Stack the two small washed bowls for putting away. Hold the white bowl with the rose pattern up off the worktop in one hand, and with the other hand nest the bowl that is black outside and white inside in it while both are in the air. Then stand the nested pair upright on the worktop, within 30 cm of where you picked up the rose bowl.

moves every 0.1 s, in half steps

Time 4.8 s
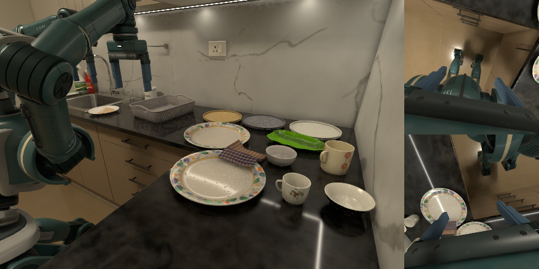C523 R446531408499600500415499552110e427511345 L381534464501600500586499448110e310500473

R500500500500500500495
R510504496501506499500
R527510489506514497491e519520485
R543516483508520497500e528532479
R557520480511528494486e522532474
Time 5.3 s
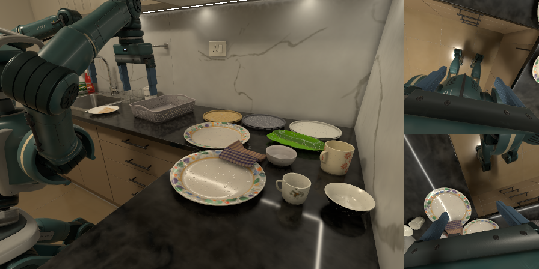C523 R453534405501600504421499562105e430515342 L381534464501600500586499448110e310500473

R563522477514532494500e513532471
R567524476514534494491e511532471
R569526474513534493500e511532474
R569524474513534493495e509530476
R566522474513532493500e507528479
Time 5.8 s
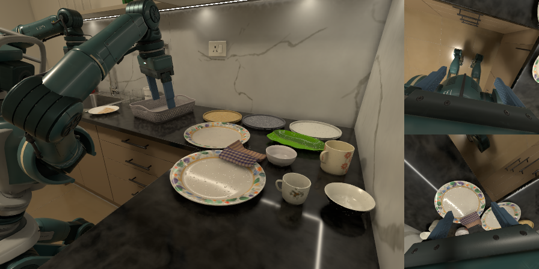C523 R471541399510598514444494583086e433524335 L381533464501600500586499448110e310500473

R567522476513532493495e505528480
R569524474513534493500e505528480
R567524473513534493496e505524483
R567524473513534493500e504522484
R569524474514534494495e504520487
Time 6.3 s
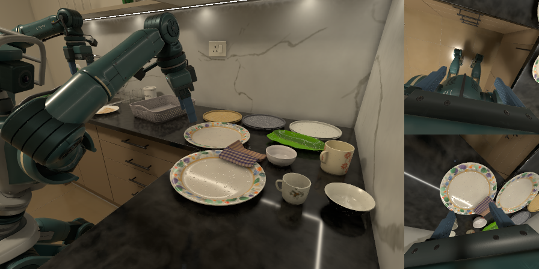C523 R489547392522595521472486595073e435531330 L381533464501600500586499448110e310500473

R569522474514532494500
R567522473513532493495
R567524473513534493500
R567524473513534493495
R567522473513532493500
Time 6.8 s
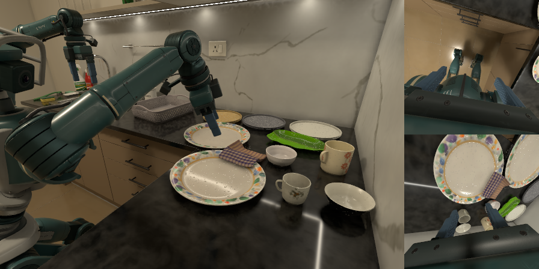C523 R508554384535591523501475597062e436536327 L381534464501600500586499448110e310500473

R569522471513532493496
R569522471513534493500
R569524471513534493495
R567524473513534493500
R566522471514532494495
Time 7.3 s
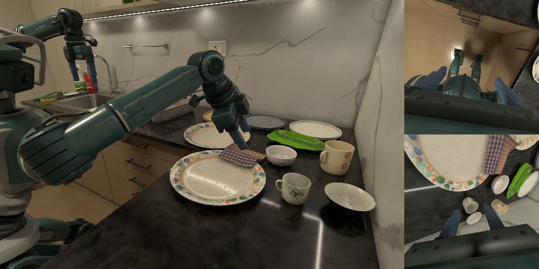C523 R524560377546586521526464589053e440540328 L381534464501600500586499448110e310500473

R567522470514532494500
R567522470513534493496
R569524471511534494500
R569524471513534493495
R566524471513534493500
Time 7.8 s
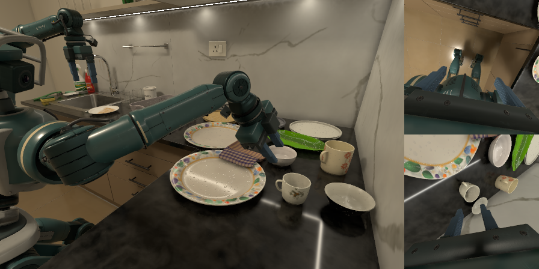C523 R545567368558580514551451570039e445542331 L381534464501600500586499448110e309500473

R564522470513532493495
R567522470513532493500
R569522471514534494500
R566526474511532494500
R562532476511528494500
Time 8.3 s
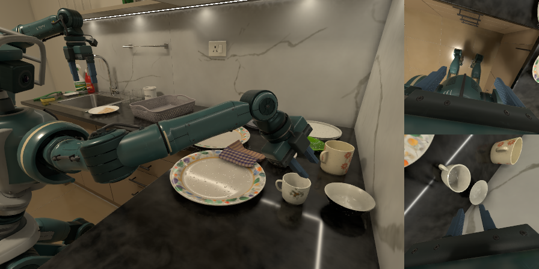C523 R562574360565576504566441546034e454547338 L381534464501600500586499448110e309500473

R556542482508520494500
R549554492504512496497
R540558499501506499500
R530552501
R520534499
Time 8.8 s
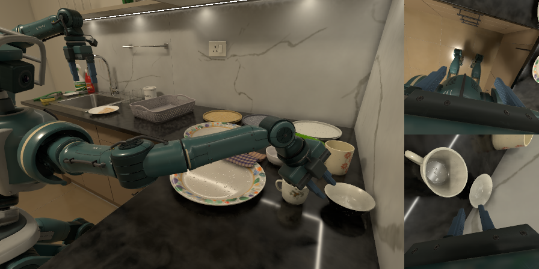C523 R573588358566575501569438538031e462556346 L381534464501600500586499448110e309500473

R508512500
hold
R499500501
hold
hold
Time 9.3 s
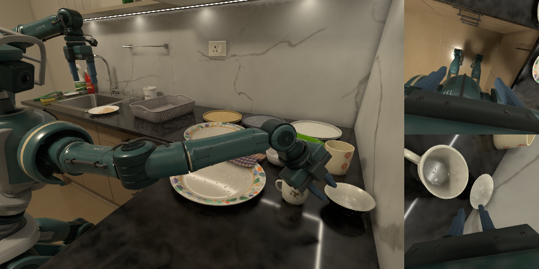C523 R574589358567574501568438538031e463557346 L381534464501600500586499448110e310500473

R501500501
R507512504
R516524507
R520532508
R523532508501500499500
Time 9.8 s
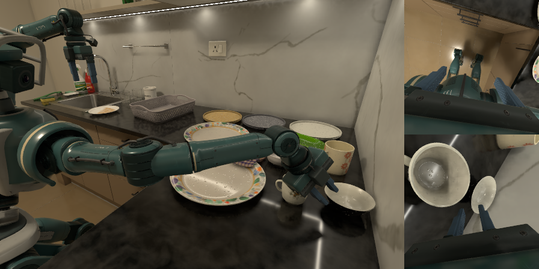C523 R577594359567575501569438538031e465558350 L381534464501600500586499448110e310500473

R523528508
R521528507500500500500
R521526504
R520522502
R516520504
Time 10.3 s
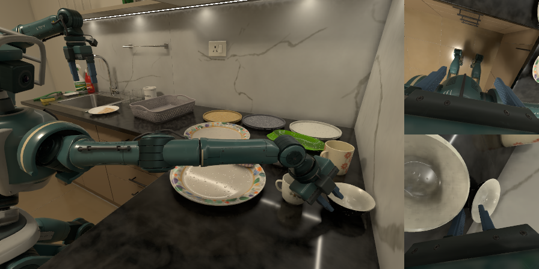C523 R582600359567574501569437537031e470559362 L381534464501600500586499448110e310500473

R507514504
hold
hold
R500500497500500500469
hold
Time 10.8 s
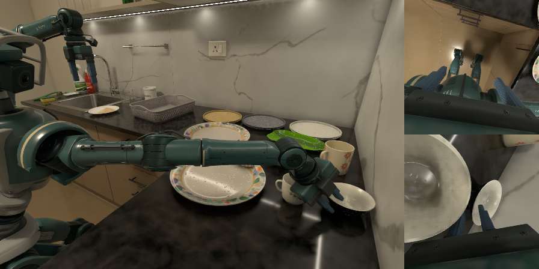C523 R583601359567574501568437537026e471560364 L381534464501600500586499448110e310500473

hold
hold
hold
hold
hold
hold
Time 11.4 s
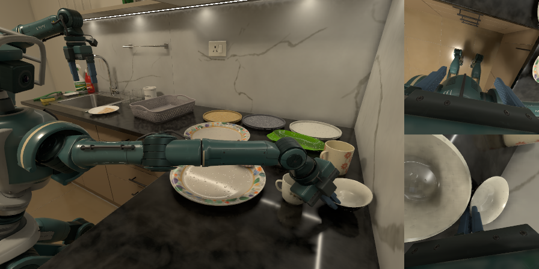C523 R583601359567574501569437537004e471560364 L381534464501600500586499448110e310500473

R500482500 L511504491498504496491
R497466500500498500500 L525508482498506493483
R489454503500496500500 L529510478497508492500
R483448503499496499500 L532510475496510490500
R477448503500494500500e482482455 L531510477496510490491
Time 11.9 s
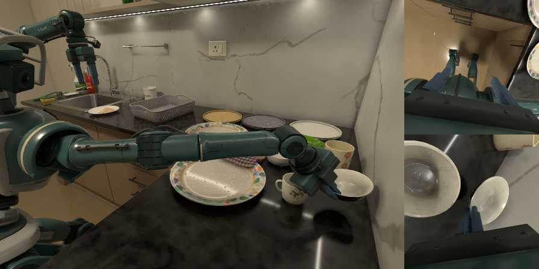C523 R581593360567574502568438539004e469556360 L387535460507600497582493444093e312500473

R473452505499492501500e480502454 L531510479497508492500
R469458506497492500500 L526510481497508492500
R466458507499490499500 L526510481497508492500e510500496
R465464508500488500500e491546466 L524508481497508492492
R461474510499488501500e501572482 L524508481498508493500
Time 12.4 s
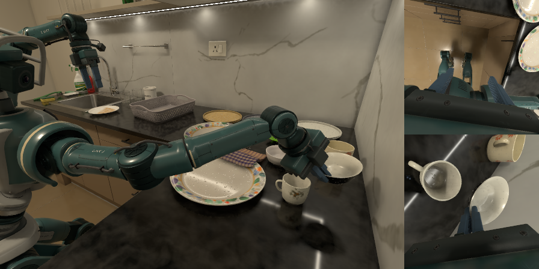C523 R573581363566574508564438546004e465561348 L395538454514599494577485438076e316501473

R456482511497488500500e504586501 L525508482498508493500
R455482512497486500500 L526508481497506492500
R444486516496484502500 L529510478496508490491
R423488523496476502500 L537512472494512489500
R405490528496472502500 L546514466495514487491
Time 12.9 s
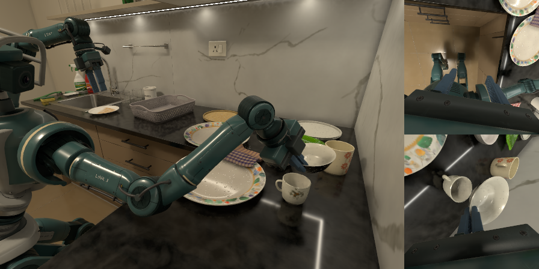C523 R558576368564575516556440557004e466583351 L403540449521597489570477432067e320502473

R397492530494470503500 L549516463495514485500e527506495
R397492530494468503500e486538492 L547516465495512485492e524506495
R399490531494466503500e480522475 L547514465494514486500e528508499
R398490535494466503500e479514469 L549514463494514486491e531512499
R501502499501500501500 L494498506503498503500e494498500
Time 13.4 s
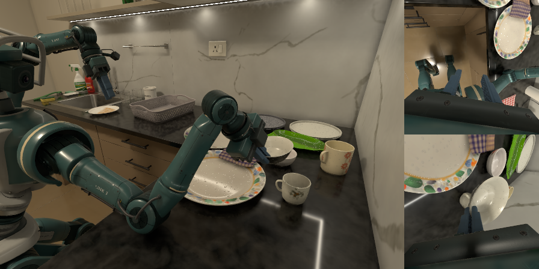C523 R538574374559576526544442569004e463593351 L414544440531593482558466426046e328505472

L471492522503492508500e480492501
Le487496502
R501504501
hold
hold
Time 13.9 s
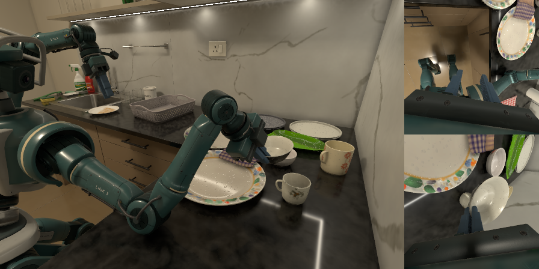C523 R538574374560576526544442568004e463593351 L412544441529594483560468427041e326504472

R500498503500498500500
R499490507500496500500
R496478516500494500500
R491468524500492500500
R488460533500488500500
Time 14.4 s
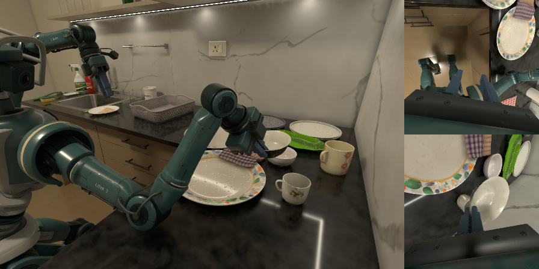C523 R537570377558576529541442570004e464589350 L412544441529594483560468427041e326504472

R484452540500484500500
R477446544499482501500
R472438550499480501500
R465434555500478500500
R459436555500476500500
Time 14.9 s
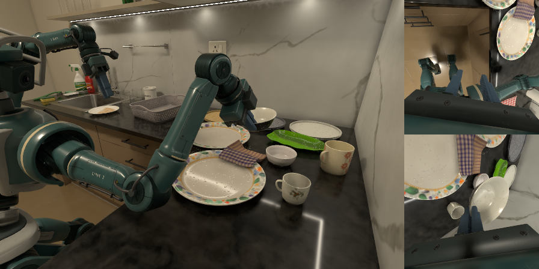C523 R532556388553577536531443576004e465573347 L412544441529594484560468427041e326504472

R452434556499474501500
R442434558499472501500e483418483
R434438558499470501500e475420482
R422440556500468500500e471422484
R405446562497464500500e466424484
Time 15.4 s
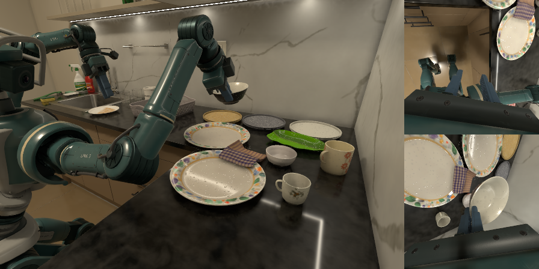C523 R515537405540578548508445583004e460551344 L412544441529594484560469427041e326504472

R381452561497458500500e460430481
R354476552496450502500e463456476
R354506532493452502500e472490471
R383528510496464502500e482516469
R416538495496474502500e485524469
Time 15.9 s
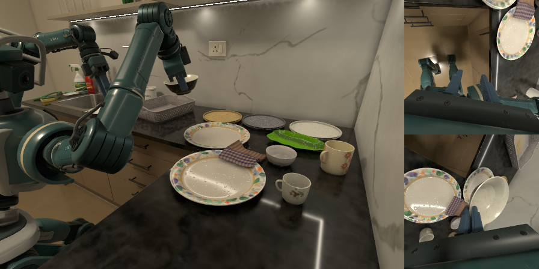C523 R481534416519581556476449582004e451543337 L412544441529594483560468427041e326504472

R439538489496482502500e482522469
R450536486497488500500e478518468
R456536483497492500500e472516465
R458538480497494500500e464512463
R460542478497496500500e455510460
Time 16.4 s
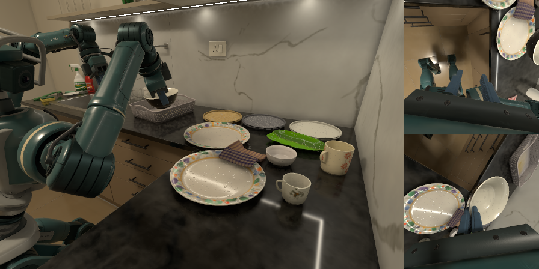C523 R467544412513582556467451581004e444548327 L412544441529594483560468427041e326504472

R457544476497496500500e448512456
R454546473497496500500e442512456
R453550472496498499500e434508459
R455546474e434508465
R460540478497500500500e444512472
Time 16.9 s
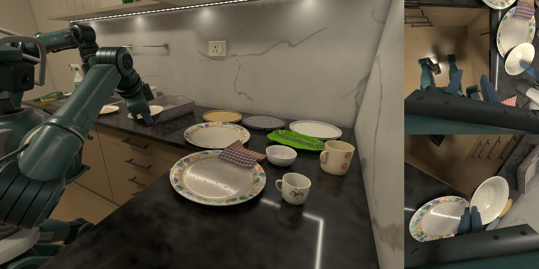C523 R456555406512583554465453581004e428551316 L412544441529594483560468427041e326504472

R464534483e453510480
R470528485497502500500e460508484
R474518489e470508488
R481512493e480504495
R490508496499500501500e489500497
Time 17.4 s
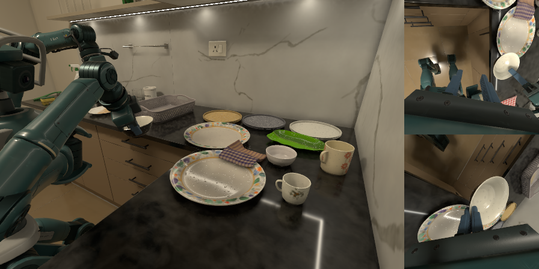C523 R447563402513584552465455582004e418554312 L412544441529594483560468427041e326504472

hold
hold
hold
L512504490500502494491
L523508478498506487500
